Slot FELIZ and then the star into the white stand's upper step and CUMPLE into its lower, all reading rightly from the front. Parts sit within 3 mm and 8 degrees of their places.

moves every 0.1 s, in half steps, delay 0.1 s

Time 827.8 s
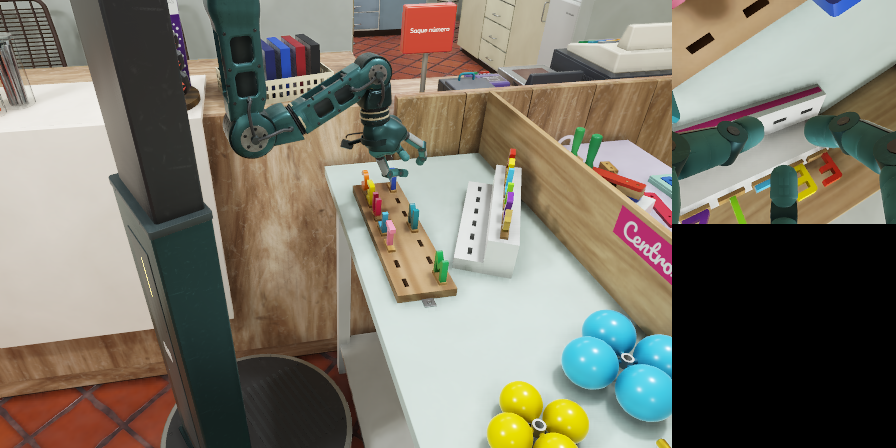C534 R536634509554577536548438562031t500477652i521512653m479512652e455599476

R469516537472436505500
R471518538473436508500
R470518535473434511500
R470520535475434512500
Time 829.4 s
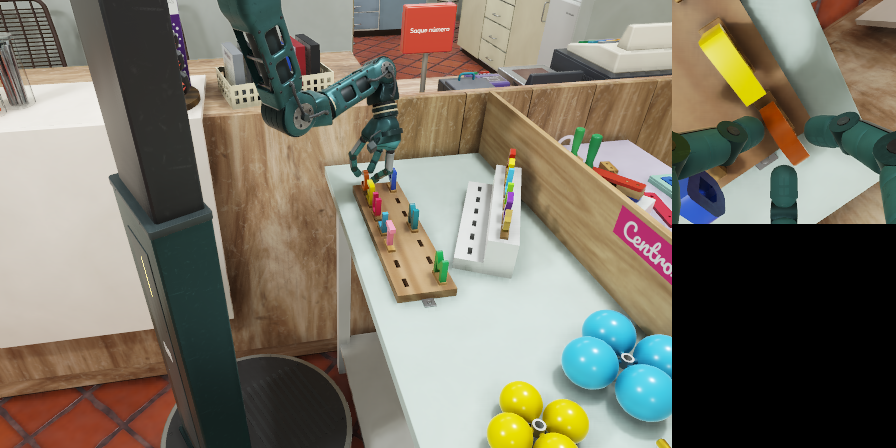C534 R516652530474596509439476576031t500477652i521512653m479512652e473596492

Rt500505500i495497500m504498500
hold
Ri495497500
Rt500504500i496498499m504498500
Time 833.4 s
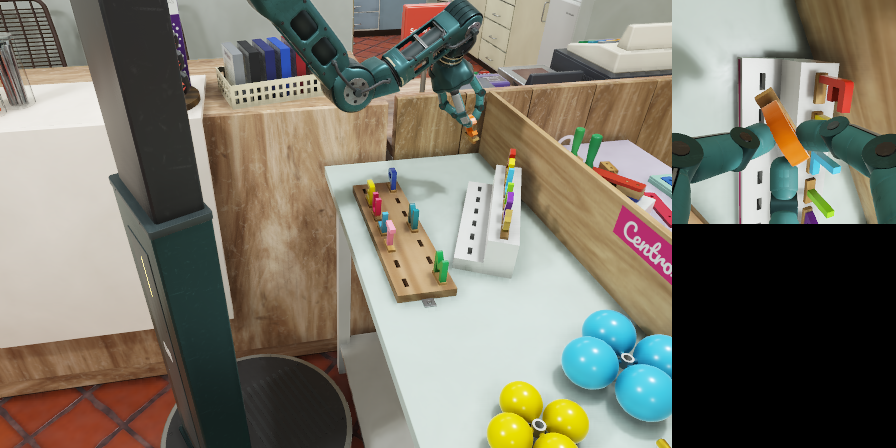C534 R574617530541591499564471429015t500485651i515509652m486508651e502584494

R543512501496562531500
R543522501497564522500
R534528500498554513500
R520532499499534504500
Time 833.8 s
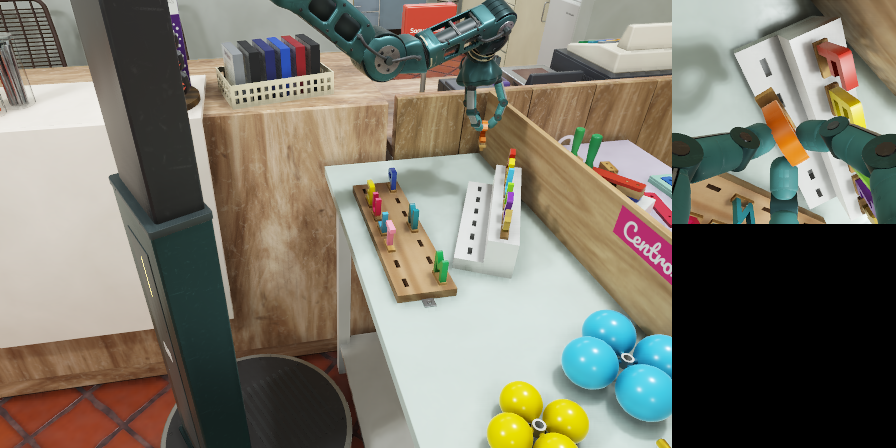C534 R583621530515597483528480406015t500485651i515509652m486508651e518568500

R510526500498518499500
R503514499
hold
hold
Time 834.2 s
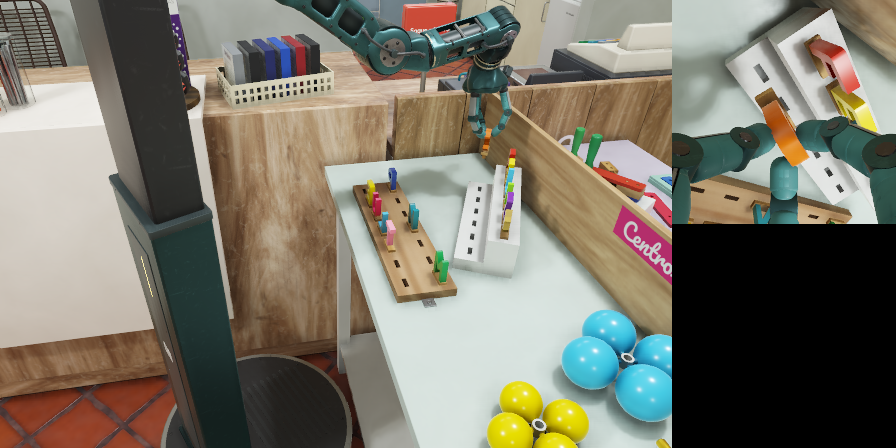C534 R584624530513597481520479404015t500485651i515509652m486508651e519568500

hold
R500504500
R500516500e500516500
R500532500e500534500
R498546499e500544500
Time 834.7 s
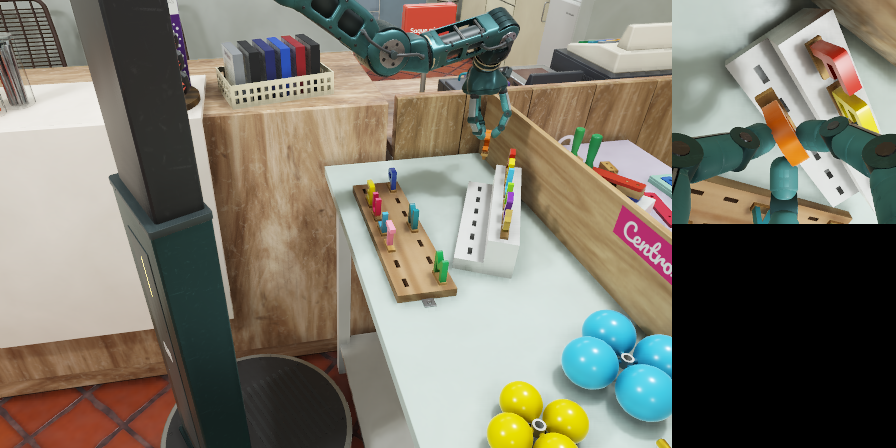C534 R584626530514597481520479404015t500485651i515509652m486508651e518569500

R500552500e500542500
R500548500e500540500
R500540500e500540500
R500536500e500540500
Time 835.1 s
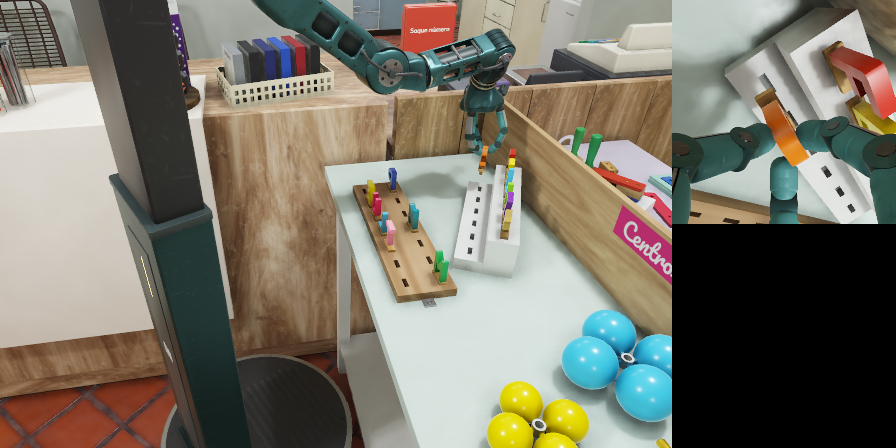C534 R584636530514597481520479404015t500485651i515509652m486508651e518578500

R500538500e500540500
R500532500e502540501
R500518500e502532501
hold
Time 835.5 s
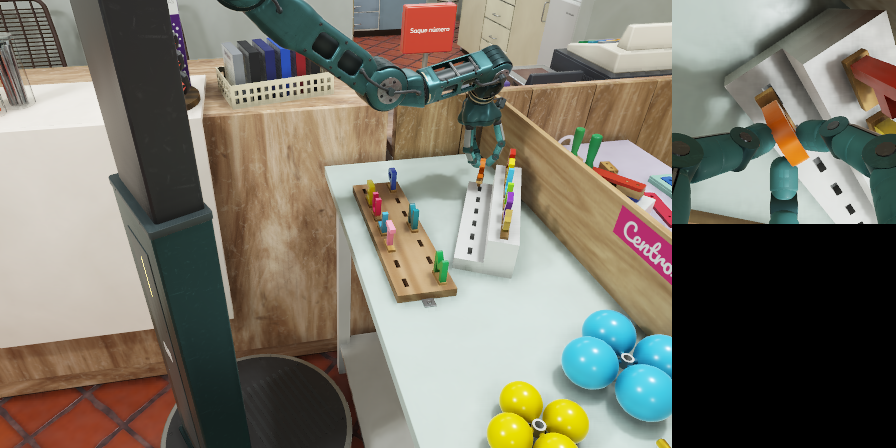C534 R584644530514597481520479404015t500485651i515509652m486508651e518587500

R500500500
hold
hold
R499502502
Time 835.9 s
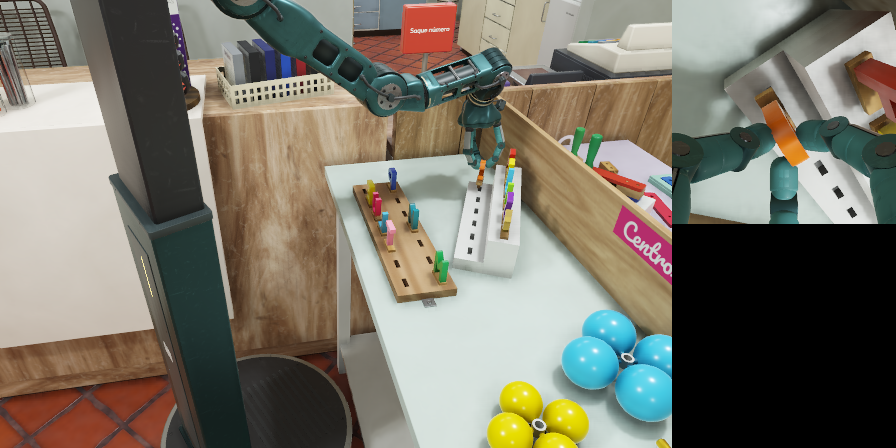C534 R584645530514597481520479404015t500485651i515509652m486508651e518588500

R499506502499496494500
R497508501497492491500
R497508501498494492500
R497506501
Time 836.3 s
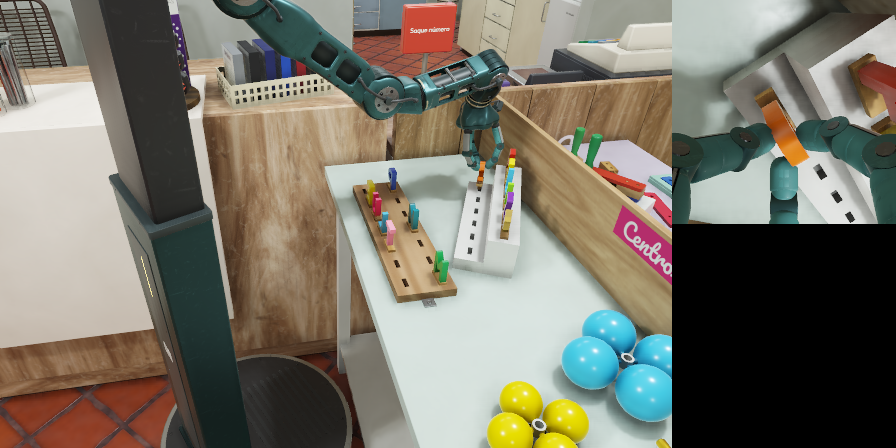C534 R584646530518597481522477405015t500485651i515509652m486508651e517590500

R500506500
R502508501
R502510501
R500512500
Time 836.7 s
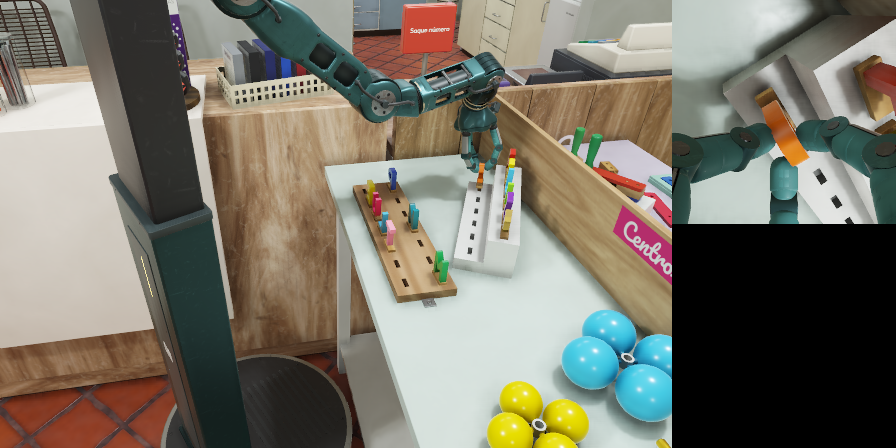C534 R584647530519596481522477405015t500485651i515509652m486508651e516591500

R498514499
R498514499
R500508500i493496497
hold
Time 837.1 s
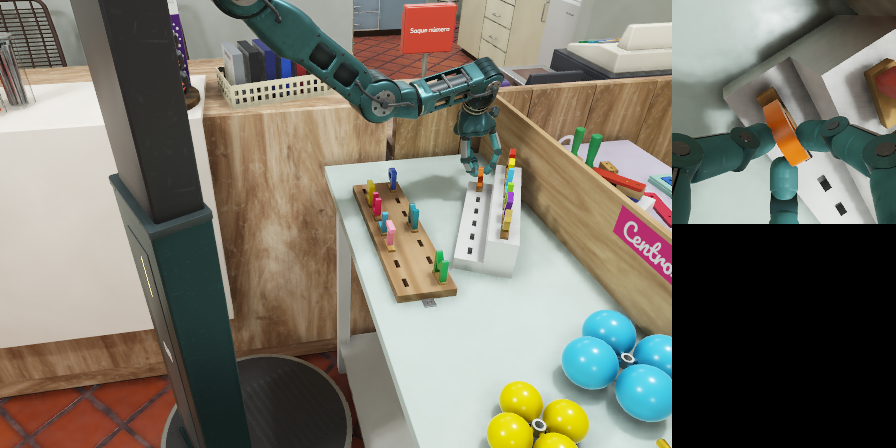C534 R584650530519596481522477405015t500485651i515509652m486508651e515592500

hold
Rt500501500i496498499m502499500
Rt500499500i499500500m501500500
Ri501500500m499501500
Rt500498500i501501500m498501500
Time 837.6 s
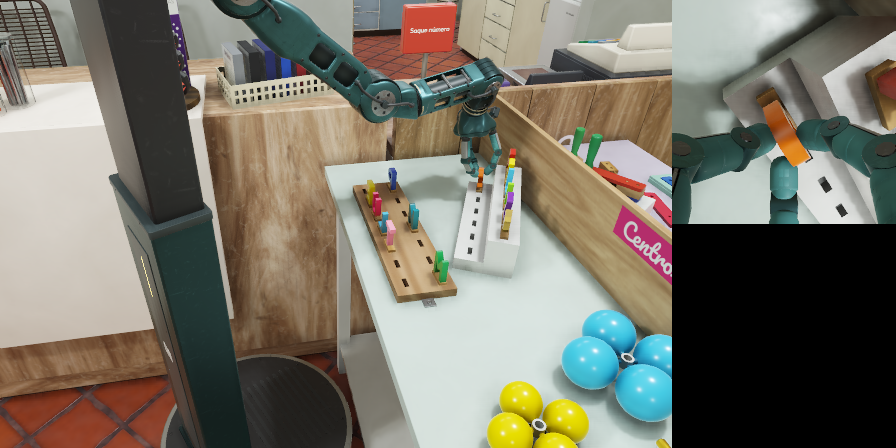C534 R584650530519596481522477405017t500485651i516510653m487508651e515592500

Rt500497500i502501499m497502500
Rt500497500i502501499m497502500
Rt500497500i503502500m497502500
Rt500496500
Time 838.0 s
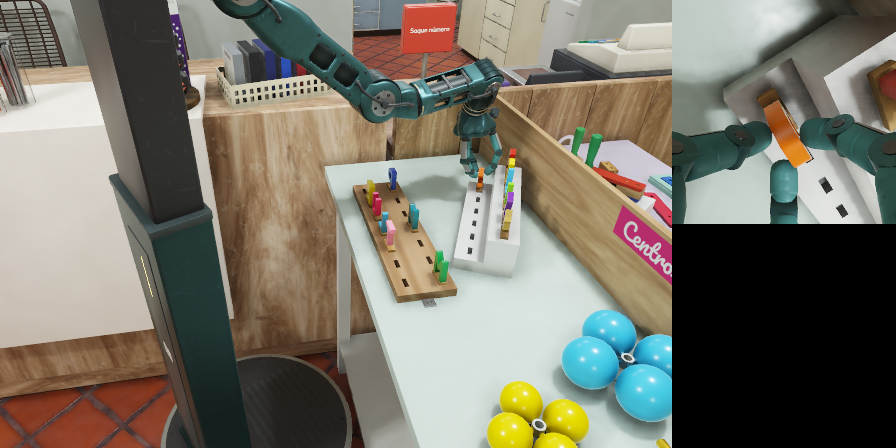C534 R584650530519596481522477405023t500481651i519511652m483510651e515592500

Rt500496501m497501501
hold
Rt500498501m498501501
R500498500
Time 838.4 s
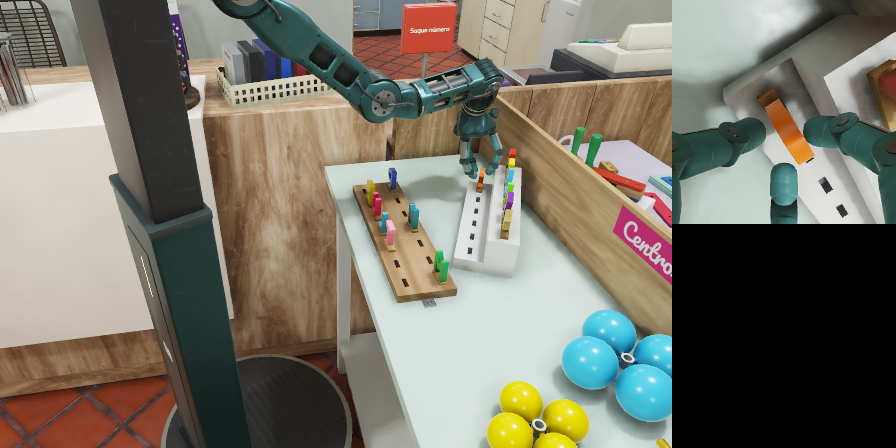C534 R584650530519596481522477405028t500478652i520512653m481511652e515592500

R498488499
R496472499
R480456491503506499500
R453446477507516500500
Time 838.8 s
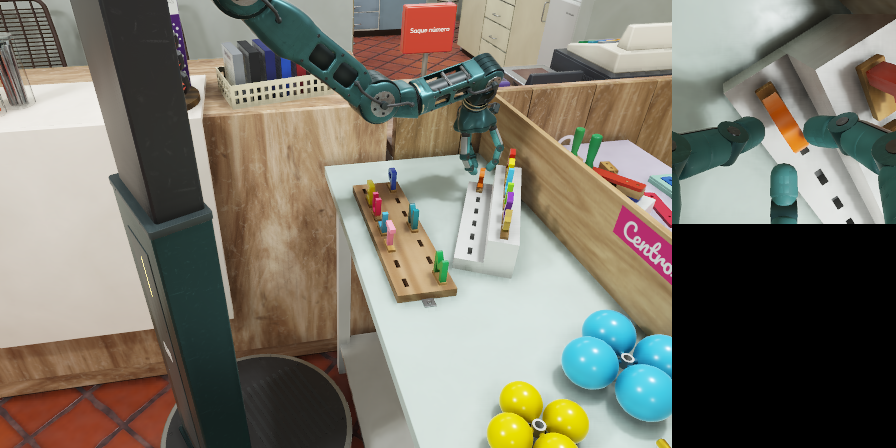C534 R582645529519596482521478405029t500477652i520512653m480511652e514594499

R429448463512524501500
R413458454512528501500
R404472448513532502500
R402482449513534502500
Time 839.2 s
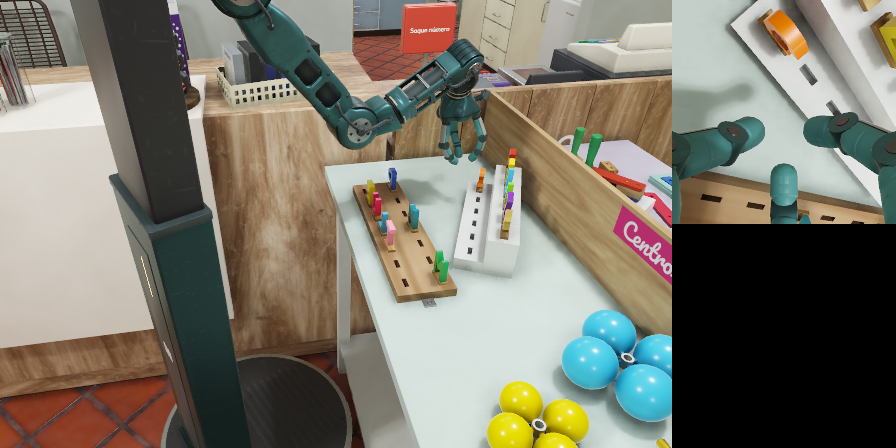C534 R565636520517598487502487401029t500477652i520512653m480511652e500606491

R402490449513534502500
R402498449513534502500
R402504449514534505500
R399510449514534505500
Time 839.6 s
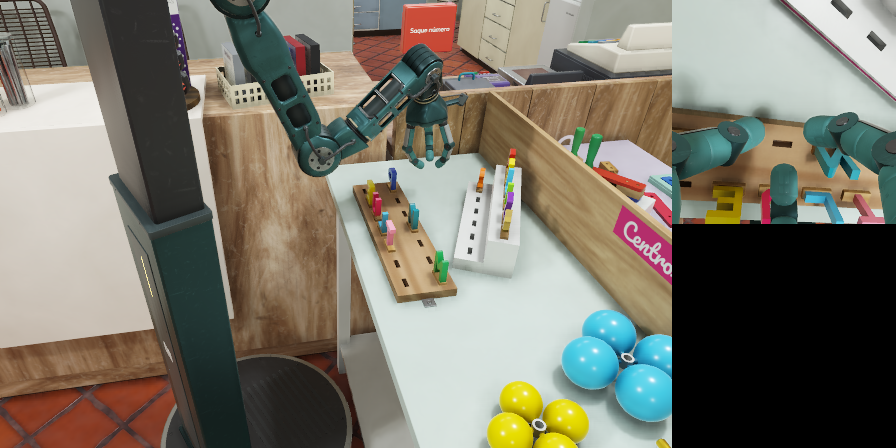C534 R544634509513599494477497403029t500477652i520512653m480511652e481616483

R402518449511534505500
R405530451511532505500
R419546459509526504500
R442564472507520505500
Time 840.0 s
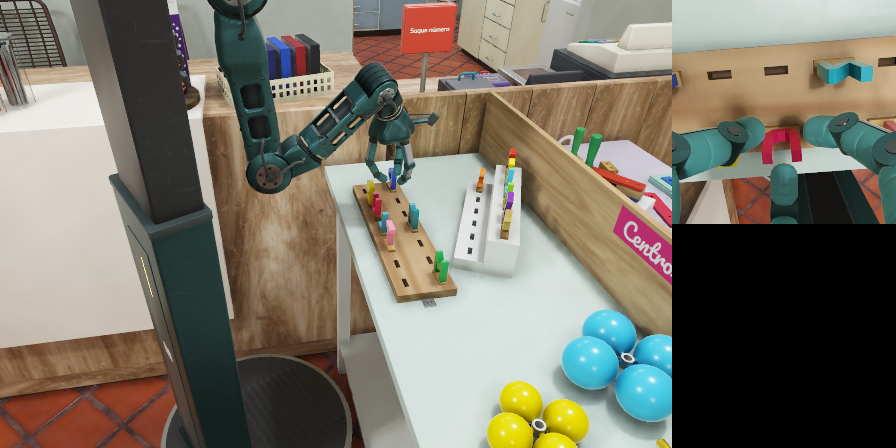C534 R526639500510599500458504410029t500477652i520512653m480511652e462620477

R468566483503512502500
R489552492
R498530499
R502514501
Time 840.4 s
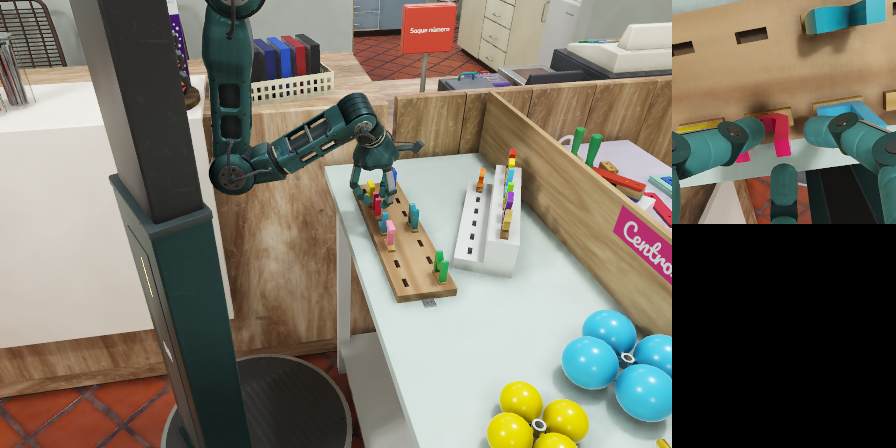C534 R520652497509600502451506413029t500477652i520512653m480511652e445619475

hold
hold
hold
Rt500504500i495497500m504498500
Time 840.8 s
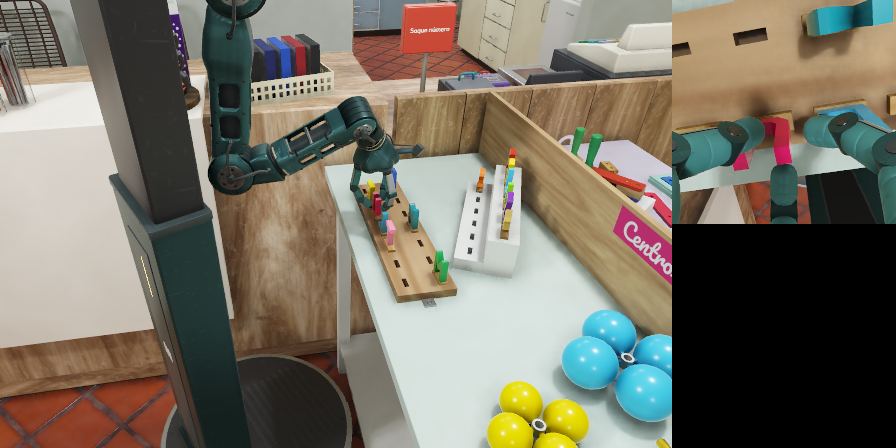C534 R520652497509600502451506413029t500477652i520512653m480511652e445619475

hold
Rt500505500i495497499m504498500
Rt500505500i495497499m504498500
Rt500504500i495497500m504498500
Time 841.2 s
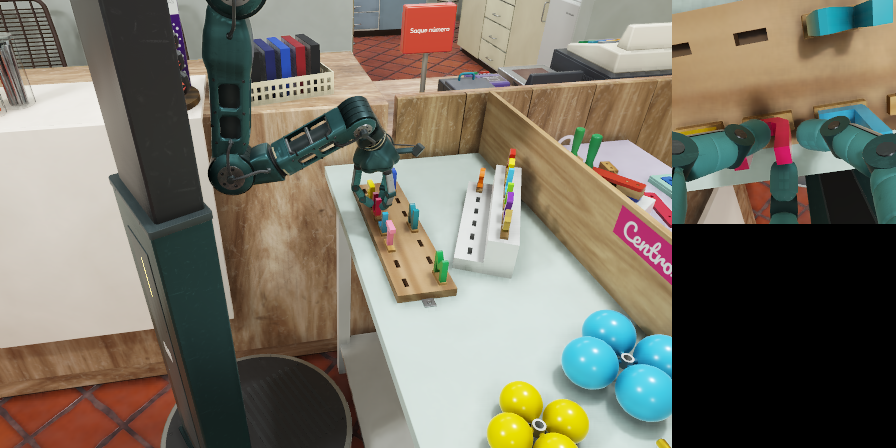C534 R520652497509600502451506413018t500483652i515509652m484509652e445619475

Rt500505500m504498500
Rt500505500i496498500m504497500
Rm504498500
Rt500502498i495497497m504497497
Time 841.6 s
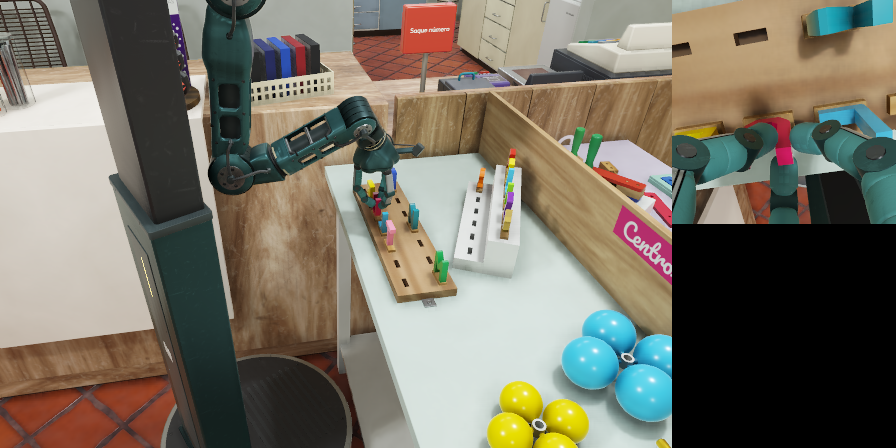C534 R520652497509600502451506413011t500487653i511507653m488507653e445619475

Rt500506496i490494494m509495494
Rt500509495i487492492m512493492
Ri488493493m511494494
R500496500
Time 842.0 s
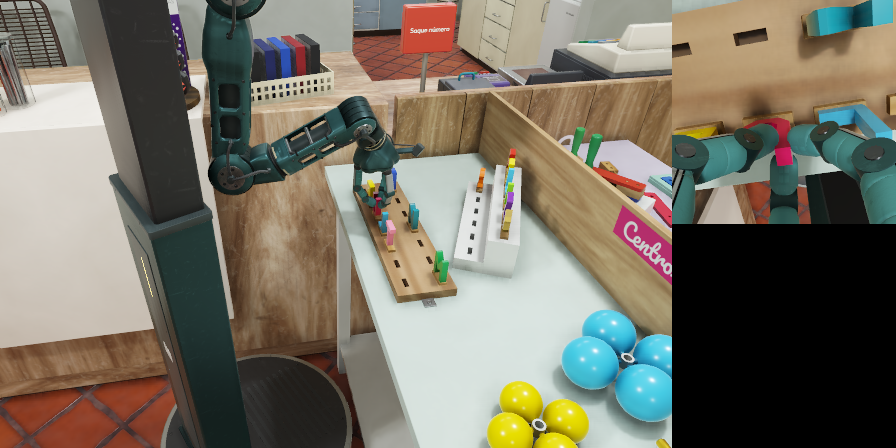C534 R520652497509600502451506413008t500487652i510506652m489506651e445619475

R500492500t500508496
R500484500
R500474500i489493494
R517464504500504500500
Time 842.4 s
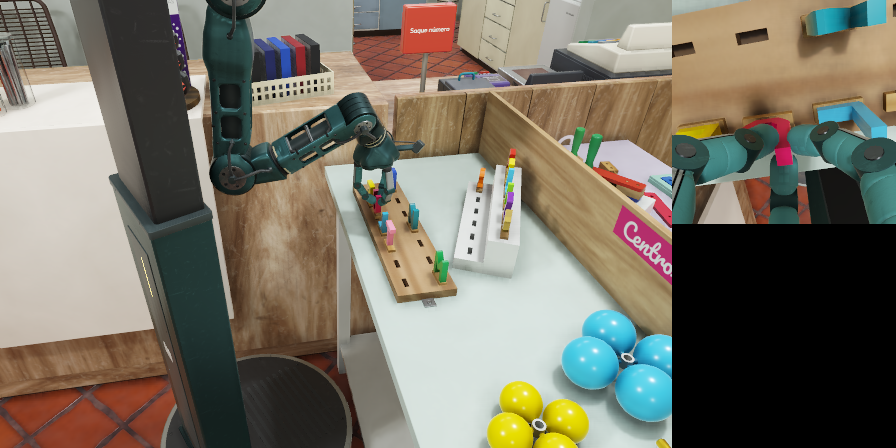C534 R520650497509600502451506413008t500487652i510506652m489506652e446619475

R544456511501510503500
R572456519501514503500
R592468522501518503500
R599480525500520500500
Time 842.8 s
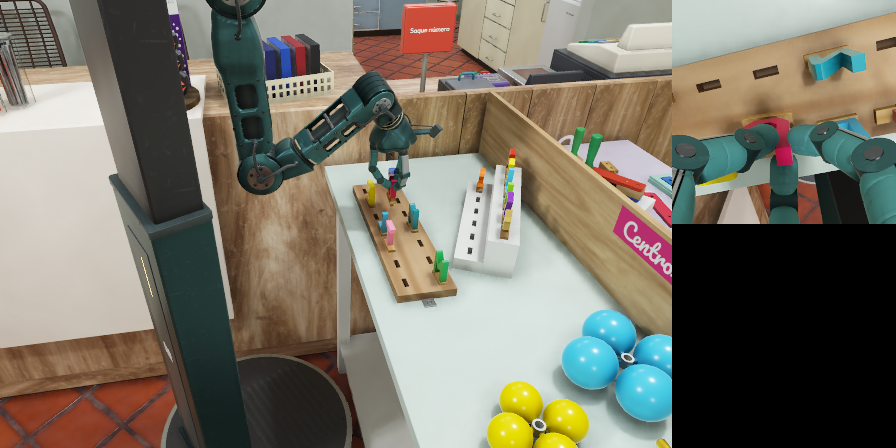C534 R531641500508600501444505417008t500487652i510506652m489506652e459620477

R601484526500520500500
R599490525500520500500
R601494524500520500500
R602500525500520500500
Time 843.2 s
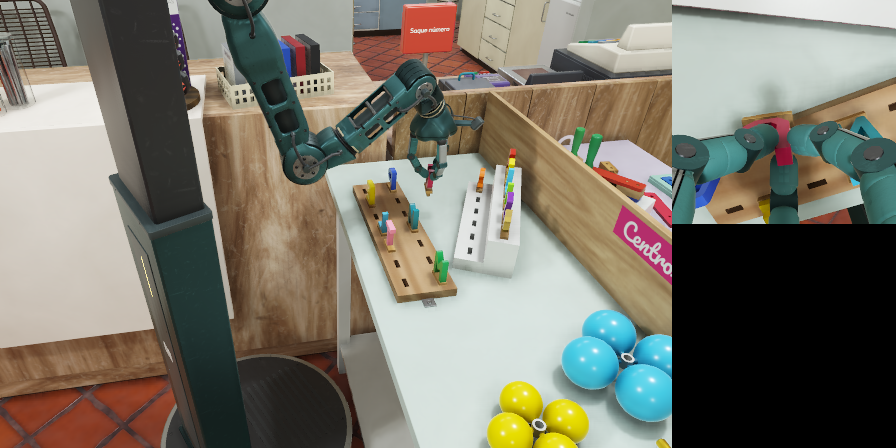C534 R555638506506600500431504428008t500487652i510506652m489506652e484615482

R602504525500520500500
R598512524500520500500
R589522523501518498500
R568528518499514497500i490493493m509494494
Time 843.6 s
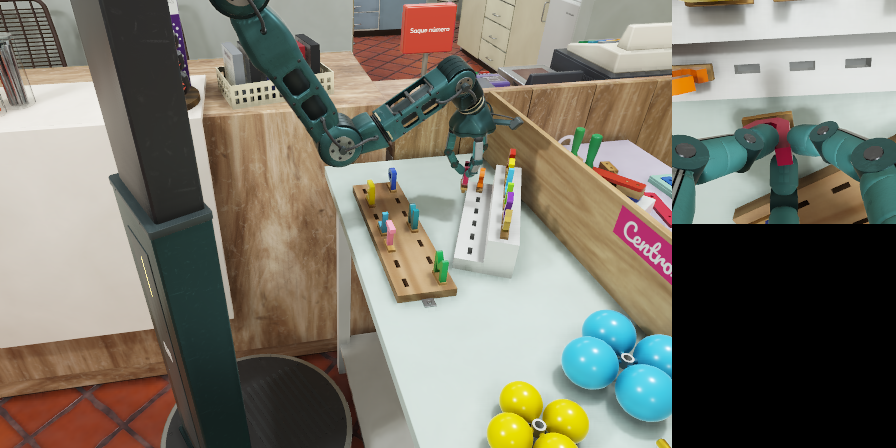C534 R574640511505600499422503437008t500487652i510506652m489506652e497609486

R538530509499508497500i490493493m509494494
R513524502i490493494m509494495
Ri490493494m509494495
Ri490493494m509494495
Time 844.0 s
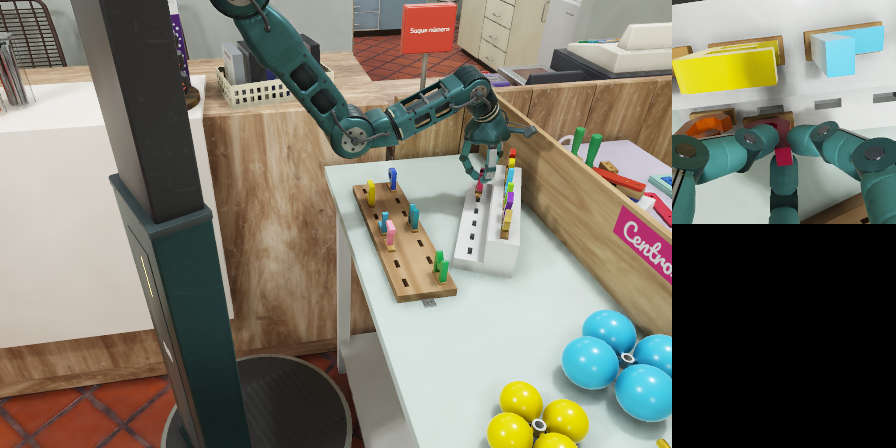C534 R582645513506600498419504441008t500487652i510506652m489506651e502606488

Ri490492494m509494495
Ri490492494m509494495
R499502502501502498500i490492494m509494495
R499504502499506494500i490492494m509494495
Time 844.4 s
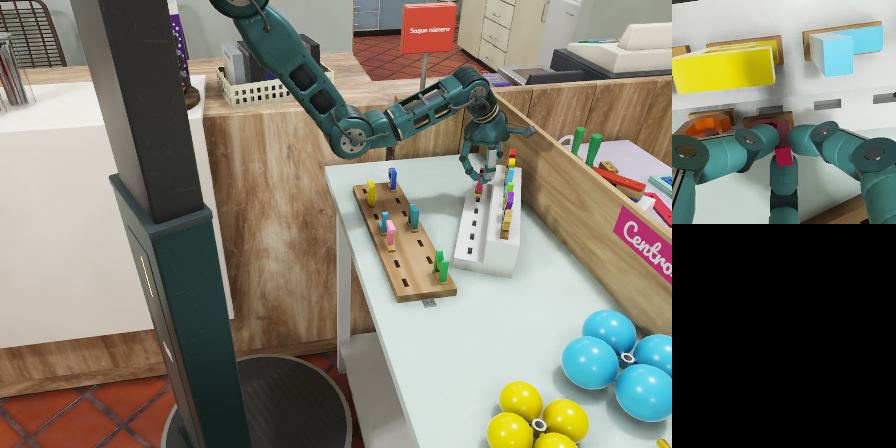C534 R581645513506600499419504442008t500487652i510506652m489506651e502606488

R499506502499506494500i490492494m509494495
R500506500i490492494m509494495
R500506500i490492494m509493495
R500508500i490492494m509493495
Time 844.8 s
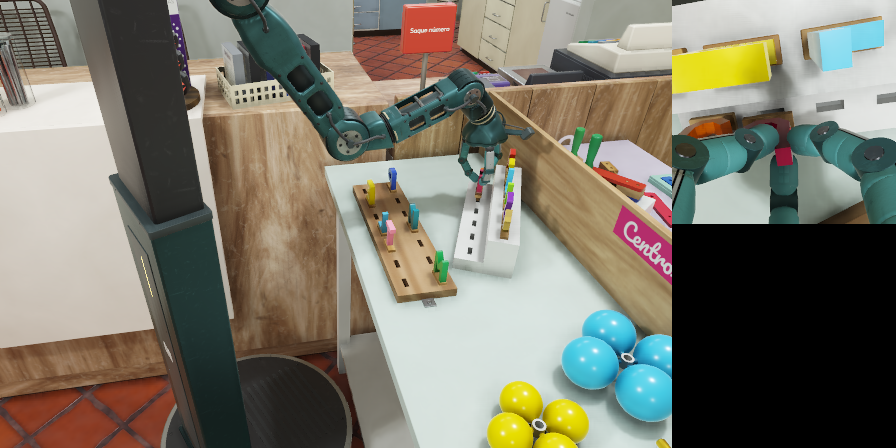C534 R581646513509600498417506444008t500487652i510506652m489506652e500607488

R500510500i490492494m509493495
R500512500i490492494m509493495
R500514500i490492494m509493495
R500514500i490492494m509493495
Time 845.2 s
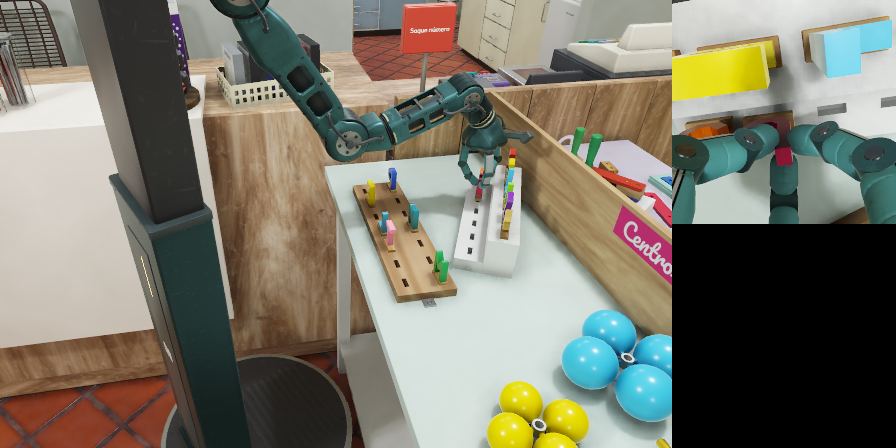C534 R581649513509600498417506444008t500487652i510506652m489506652e500607488

R500510500i490492493m509493494
Ri490492493m509493494
Ri490492493m509493494
Ri490492494m508493495
Ri491492494m508493495
Rt500504498i495496497m504497498
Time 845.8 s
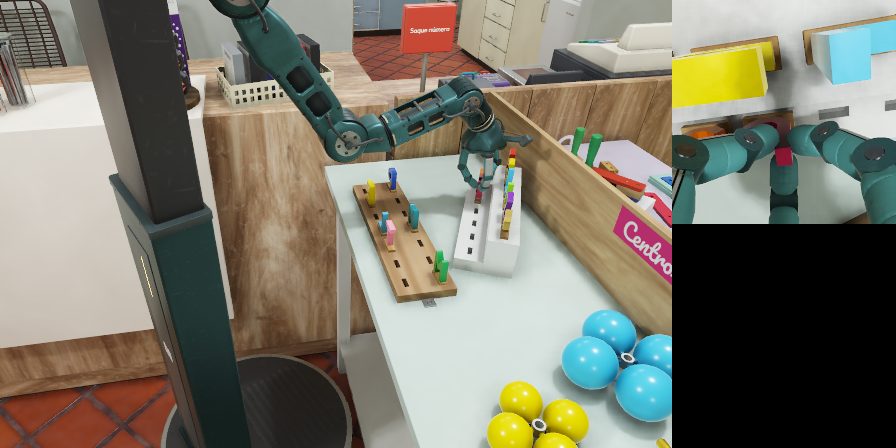C534 R581650513509600498417506444008t500487652i510506652m489506652e499607488

Rt500499500i499500500m501500500
Ri501500500m499500500
Rt500499500i501501500m499501500
Rt500498500i502501500m498501500
Rt500497500i502501500m497502500
Rt500491500i508505500m493504500
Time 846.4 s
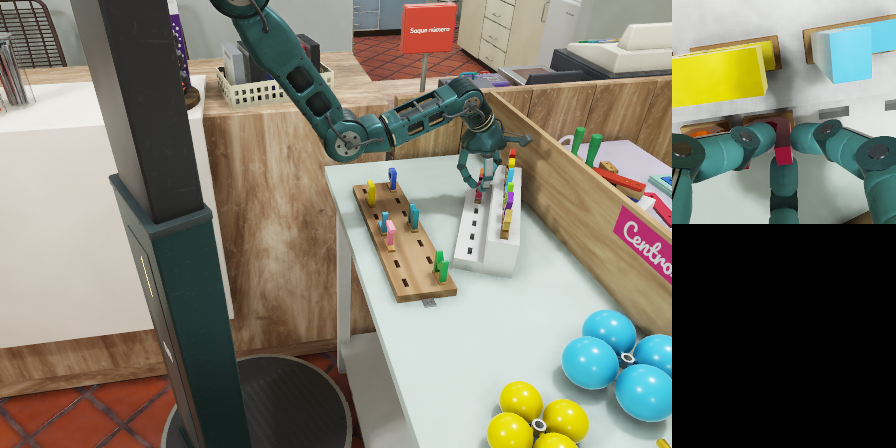C534 R581650513509600498417506444014t500484652i512507652m487507652e499607488

Rt500493500m493504500
hold
hold
hold
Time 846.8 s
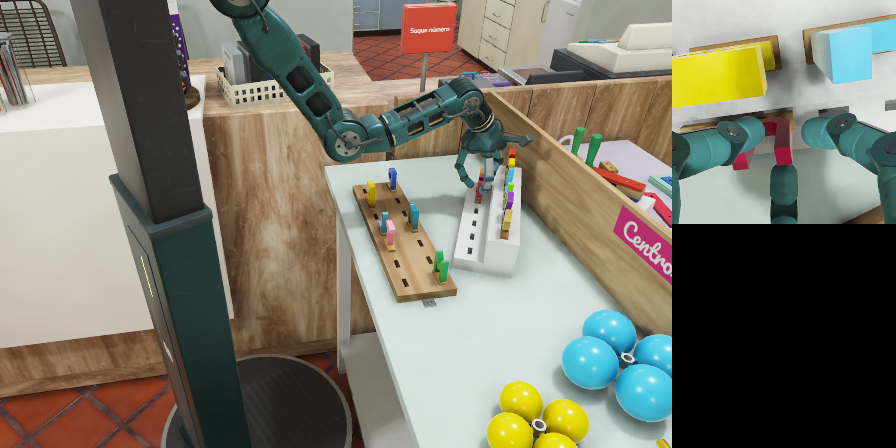C534 R581650513509600498417506444029t500477652i520511652m481511652e499607488

R498498499
R498496499
hold
hold
hold
